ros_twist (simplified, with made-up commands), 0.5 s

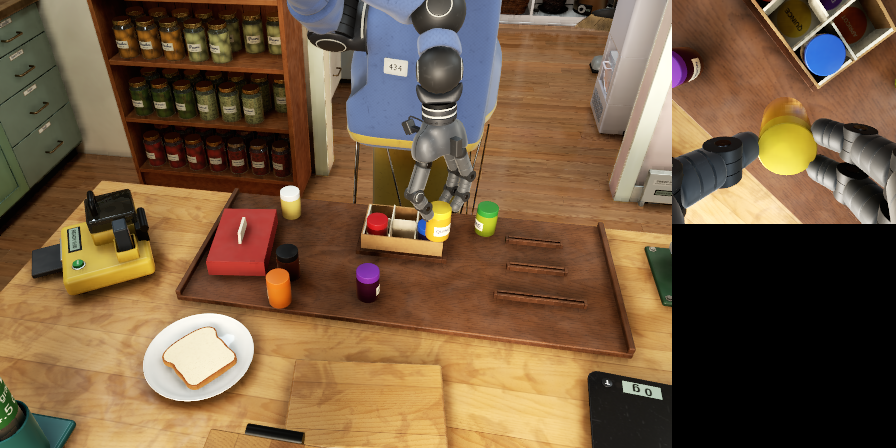R 688 120 1052, 6 8 -99, -77 64 0, 36, tips 0 -29 176, 15 29 178, -15 29 178. Base. Camera 1587 162 1714, -76 -21 -62, -24 97 -3

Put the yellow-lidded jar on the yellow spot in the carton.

twist: {linear: {x: -0.115, y: -0.126, z: -0.036}, angular: {x: 0.02, y: -0.01, z: 0.62}}
gripper: {position: 0.021}
thumb: {thumb_x: 0.000, thumb_y: 0.000, thumb_z: 0.000}
index: {index_x: 0.000, index_y: 0.000, index_z: 0.000}
middle: {middle_x: 0.000, middle_y: 0.000, middle_z: 0.000}
cmd_vel: {linear: {x: 0.000, y: 0.000}, angular: {z: 0.000}}
